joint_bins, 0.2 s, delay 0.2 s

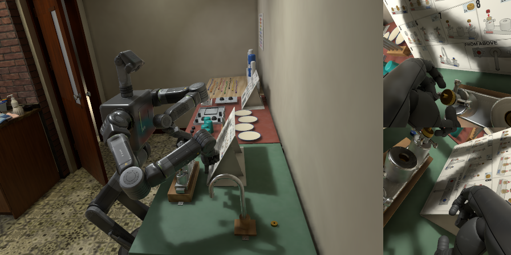R joints 53 51 -43 103 98 -84 -49, 420 -202 126, 0 0 -100, -2 100 0, 23, tips 16 21 107, 16 73 108, 6 44 74, -10 40 66, -21 39 60. L joints 99 -7 -99 116 -97 114 -14, 288 -36 134, 0 -1 -100, -71 -71 0, 19, tips 17 -23 106, 17 -71 107, 7 -44 69, -10 -40 61, -21 -39 55. Torso joints 297. Base. Camera 609 -1231 747, -21 91 -36, 98 19 -11

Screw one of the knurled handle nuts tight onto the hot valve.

128 128 128 128 128 128 128 61 128 128 128 128 128 128 128 128 128 128 128 128 128 128 128 121 129 131 100 162 127 187 52 128 128 128 128 128 128 128 128 128 128 128 129 128 128 130 128 128 128 128
